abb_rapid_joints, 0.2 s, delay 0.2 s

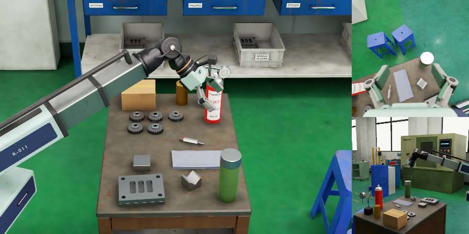R joints -49 107 126 121 -32 -74 -131, 656 519 331, 71 4 -70, 1 -100 -4, 96. Torso joints 578. Base. Camera 912 -866 1263, -22 78 -58, 96 28 1
MoveAbsJ [-49.0,106.7,126.0,121.4,-32.0,-74.4,-130.7], vmax, fine, tool0;
g_MoveTo 96.0;
Set_torso [578.3];
Set_base [0.0,0.0,0.0];

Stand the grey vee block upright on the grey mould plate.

MoveAbsJ [-51.6,102.2,120.7,116.2,-37.2,-79.5,-118.1], vmax, fine, tool0;
g_MoveTo 86.0;
Set_base [0.0,0.1,0.0];
